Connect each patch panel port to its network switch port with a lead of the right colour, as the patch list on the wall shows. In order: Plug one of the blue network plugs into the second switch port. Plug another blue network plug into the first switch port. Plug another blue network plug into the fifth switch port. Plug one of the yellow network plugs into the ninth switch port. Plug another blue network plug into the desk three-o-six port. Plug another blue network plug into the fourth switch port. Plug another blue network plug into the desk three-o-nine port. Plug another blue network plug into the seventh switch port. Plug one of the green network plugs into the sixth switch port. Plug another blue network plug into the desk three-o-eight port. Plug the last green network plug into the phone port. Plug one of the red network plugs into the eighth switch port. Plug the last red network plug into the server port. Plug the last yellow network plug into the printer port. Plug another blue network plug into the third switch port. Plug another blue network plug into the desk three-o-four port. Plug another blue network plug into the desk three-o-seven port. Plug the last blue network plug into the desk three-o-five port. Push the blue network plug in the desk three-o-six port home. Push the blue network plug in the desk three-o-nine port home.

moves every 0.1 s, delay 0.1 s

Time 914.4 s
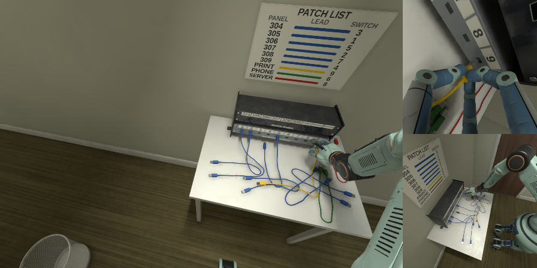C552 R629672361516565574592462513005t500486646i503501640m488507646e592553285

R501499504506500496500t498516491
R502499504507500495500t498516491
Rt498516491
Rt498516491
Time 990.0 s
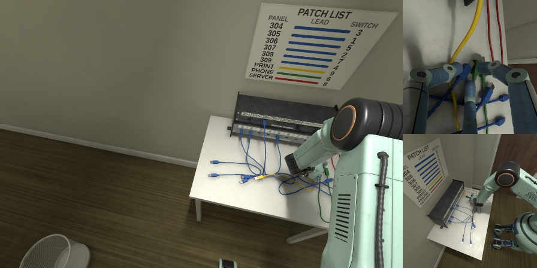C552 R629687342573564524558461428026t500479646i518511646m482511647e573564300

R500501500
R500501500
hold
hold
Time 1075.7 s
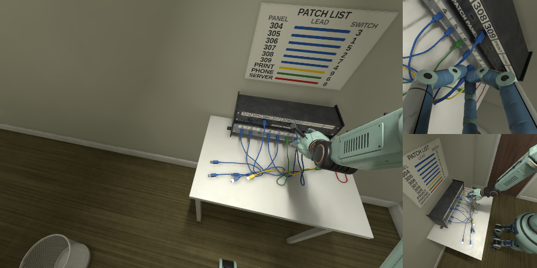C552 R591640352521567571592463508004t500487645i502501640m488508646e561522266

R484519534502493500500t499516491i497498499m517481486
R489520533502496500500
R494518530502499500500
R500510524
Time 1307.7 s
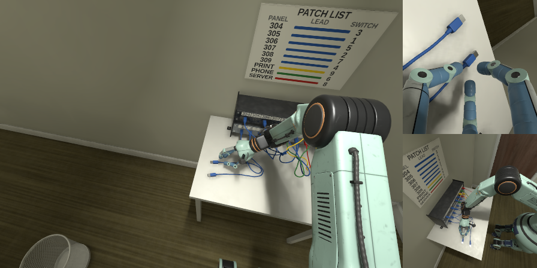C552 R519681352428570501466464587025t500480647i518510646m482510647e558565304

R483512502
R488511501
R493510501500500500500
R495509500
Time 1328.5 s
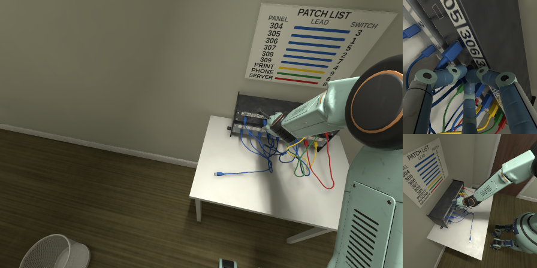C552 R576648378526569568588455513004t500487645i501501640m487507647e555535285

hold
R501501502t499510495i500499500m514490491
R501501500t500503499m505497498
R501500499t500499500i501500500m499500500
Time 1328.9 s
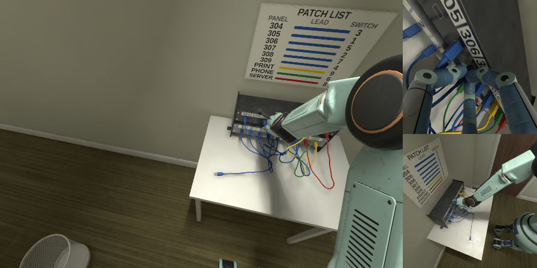C552 R576649378526569568588455513005t500486645i502501640m487507647e555535284

R501499498t500497500i503502500m497501500
R499499493t500497499m497501499
R497500488
R497504487t500499500
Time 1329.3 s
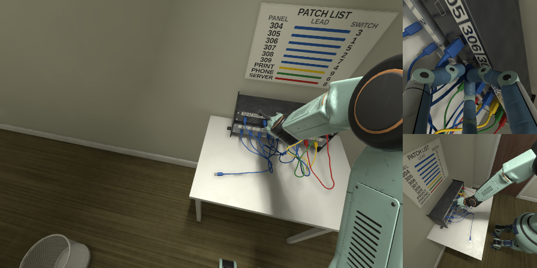C552 R576648375526569568588455513011t500483645i504503640m484508646e555533283

R498507489i504502502m498501501
R499505494t500499501i508504504
Rt500499501i509505505m499501500
Rt500498501i508505505
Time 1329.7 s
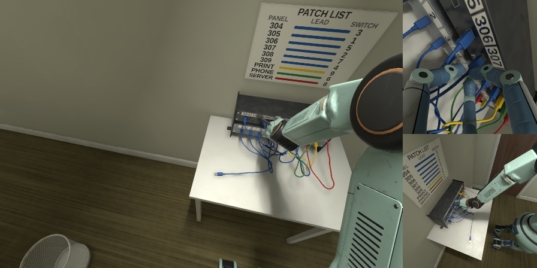C552 R575650372526569568588455513017t500482646i509505642m482509647e555533282

Ri507505504
R500500501i508505504
R499499502i509506504
R498498501i504502501
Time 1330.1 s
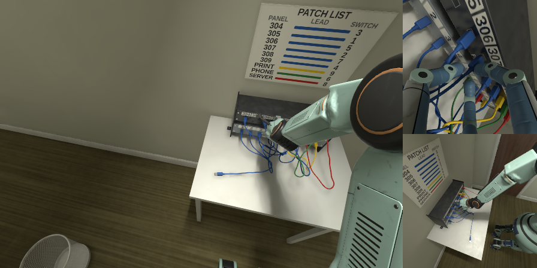C552 R575650372526569568588455512023t500480646i517510646m482510646e554533282

R498498500i501500500
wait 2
Ri499500500
Rt500510500i495498500m508496501
hold
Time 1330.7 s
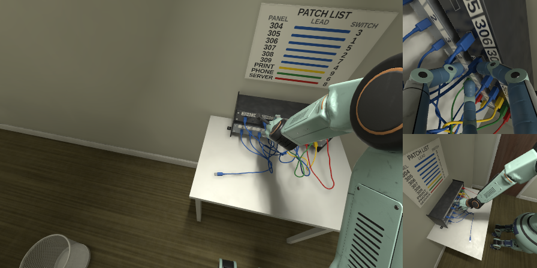C552 R574649372526569568588455513022t500482647i517510647m483509647e554533282

Rm508496500
hold
hold
Rm503498499
Rm504497499
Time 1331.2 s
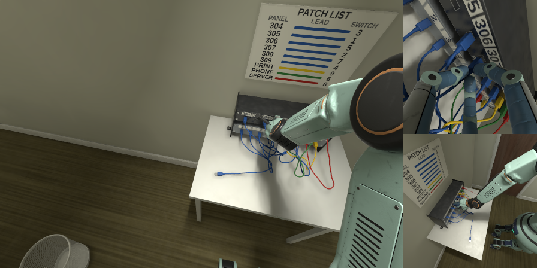C552 R574649372526569568588455513009t500489647i513508647m490506647e554533282

Rm505497498
Rm506496498
Rt500502499m506497497
Rt500503499
Rt500504499m506497496
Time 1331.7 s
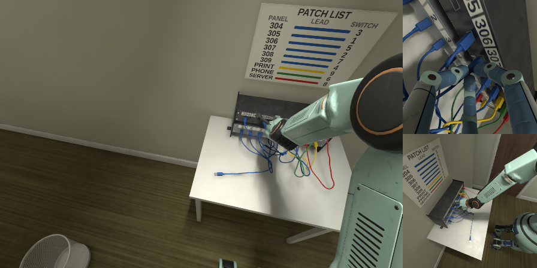C552 R574649372526569568588455513008t500489647i513508647m492505647e554533282

Rt500505498m506498495
Rm505498495
R500500501
R502500503
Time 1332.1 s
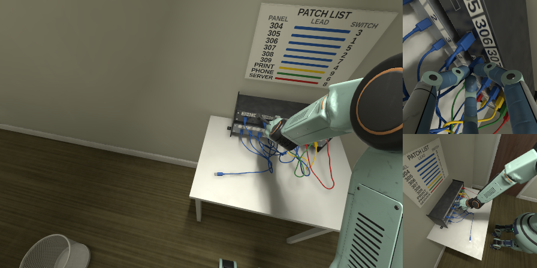C552 R574649372526569568588455513007t500491647i513508647m493506645e554533282

R503501505
R504501508
R504500511
R504501511
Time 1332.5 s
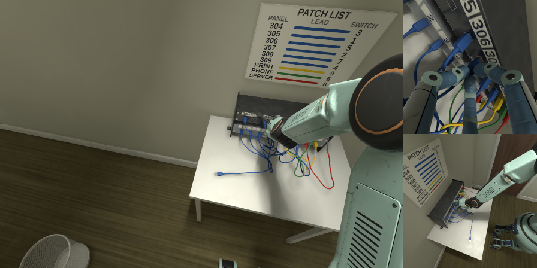C552 R576650374526569567588455513007t500490647i513508647m491505644e555534283

R504500513t500499500m502499502
R504501513m505498501
R504501513m508497500
Rt500503500m509499500
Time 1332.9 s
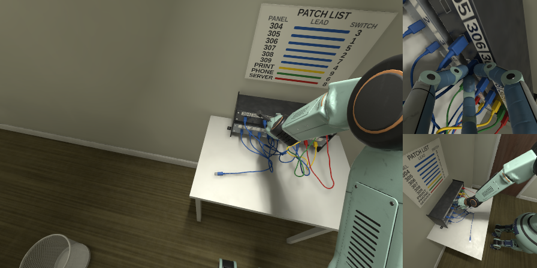C552 R576649376525570567588455513009t500488647i513508647m491503647e555535284

Rt500505500m510501499
Rt500507499m510503499
hold
Rt500495498i501500500m495505498
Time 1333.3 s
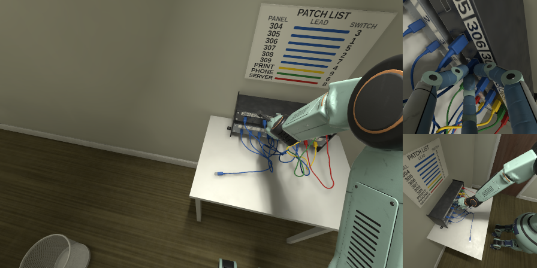C552 R576649376526570567588455513008t500490648i513508647m492504648e555534284

R501501506t500488498i505502500m488508497
R500500500t500486498m487509497
R497497491i504502500m488509499
R494490483500499500500t500498501m496502501
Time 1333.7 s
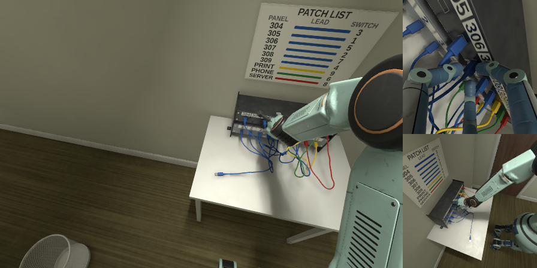C552 R576649374526569568588455513028t500477646i517510646m480512645e554533282

R489482477500495500500t500502501m501499502
R485478475500491501500t500503501
R485485480500487501500t500502500m503498500
R487495487500485501500m502499500
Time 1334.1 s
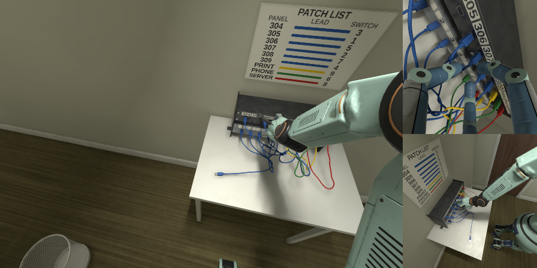C552 R570641365517569571586455523027t500479647i518510647m481511647e554525273

R488499490500485501500
R488499490500484501500
R485500489500482501500
R484500489501480502500
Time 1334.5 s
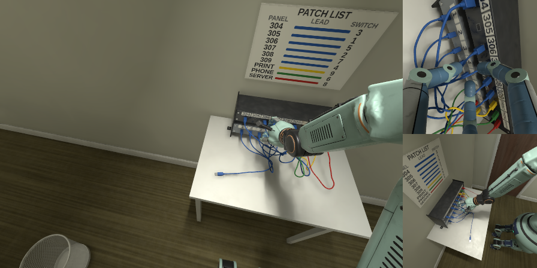C552 R564640361499569573579456543026t500479647i518510647m482511647e556523270

R486500490500483502500
R489500492500486501500
R485500490500481501500
R479501485500473502500
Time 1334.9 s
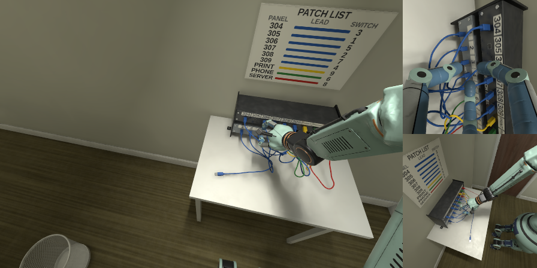C552 R557640356479568570566457561026t500479647i518510647m482510647e559523268

R475505483500469502500
R474509484499468501500
R474513486498469500500
R474517487498469500500
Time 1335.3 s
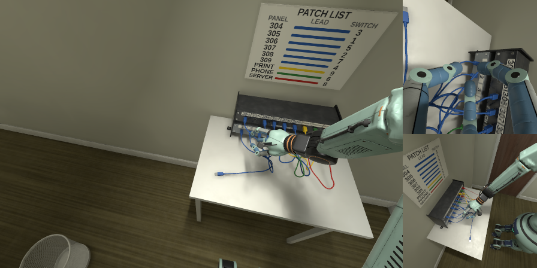C552 R545644349450568553533459585026t500479647i518510647m482510647e562526272

R473519487498468500500
R473520488497468500500
R473522488497469499500
R473524488497470499500
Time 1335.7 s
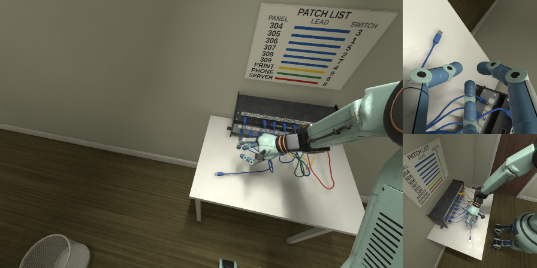C552 R533652342432570522491462592026t500479647i518510647m482510647e563535283

R476532490498473500500
R480540492498478500500
R487545495499487500500
R493545497500495500500
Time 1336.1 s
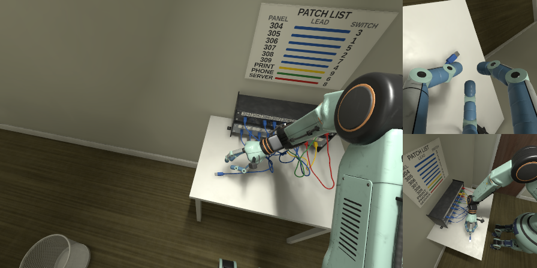C552 R525669338429571497462465585026t500479647i518510647m482511647e561550295

R497537498500499500500
R498526499
R499514499
hold
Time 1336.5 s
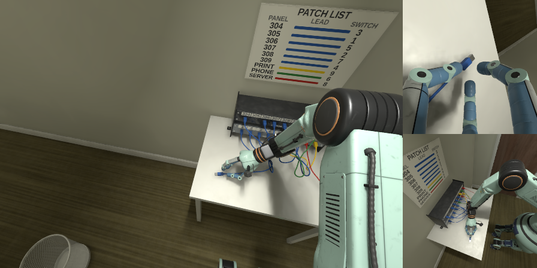C552 R523681337429570496461465585026t500479647i518510647m482510647e561559300

hold
hold
R494505501
R488510502500499501500
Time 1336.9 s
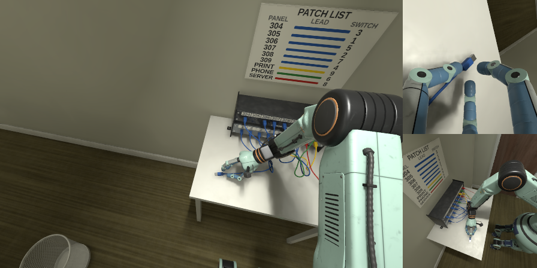C552 R523681337429570497461465585026t500479647i518510647m482510647e561559301

R488512502
R491512501500500501500
R493510500
R494509499
